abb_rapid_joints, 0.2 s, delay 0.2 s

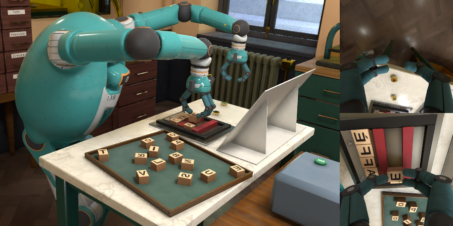R joints 117 53 -86 103 -80 80 -83, 479 -79 57, 0 0 -100, 92 -40 0, 27, tips 0 -24 130, 12 20 131, -12 20 131. L joints 116 79 -95 84 -74 82 19, 557 366 80, 0 0 -100, 99 -13 -1, 28, tips 0 23 130, 12 -22 131, -12 -22 131. Torso joints 415. Base. Camera 705 -1323 523, -23 91 -34, 96 27 6
T_ROB_R: MoveAbsJ [116.9,52.8,-86.5,103.1,-79.9,80.3,-82.5], vmax, fine, tool0;
T_ROB_R: g_MoveTo 27.2;
T_ROB_R: Set_thumb [0.0,-24.4,130.1];
T_ROB_R: Set_index [11.5,20.0,130.8];
T_ROB_R: Set_middle [-11.5,19.9,131.1];
T_ROB_L: MoveAbsJ [115.5,79.5,-95.3,83.8,-73.7,81.5,19.1], vmax, fine, tool0;
T_ROB_L: g_MoveTo 28.4;
T_ROB_L: Set_thumb [0.0,23.3,129.9];
T_ROB_L: Set_index [11.5,-22.2,130.9];
T_ROB_L: Set_middle [-11.5,-22.2,130.9];
Set_torso [415.4];
Set_base [0.0,0.0,0.0];

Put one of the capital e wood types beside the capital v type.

T_ROB_R: MoveAbsJ [116.0,52.3,-86.9,103.1,-80.9,79.6,-82.2], vmax, fine, tool0;
T_ROB_R: g_MoveTo 12.2;
T_ROB_R: Set_thumb [0.0,-14.3,124.9];
T_ROB_R: Set_index [11.5,12.1,126.7];
T_ROB_R: Set_middle [-11.5,12.1,127.8];
T_ROB_L: g_MoveTo 28.2;
T_ROB_L: Set_thumb [0.0,23.9,129.9];
T_ROB_L: Set_index [11.5,-22.3,130.9];
T_ROB_L: Set_middle [-11.5,-22.3,130.8];
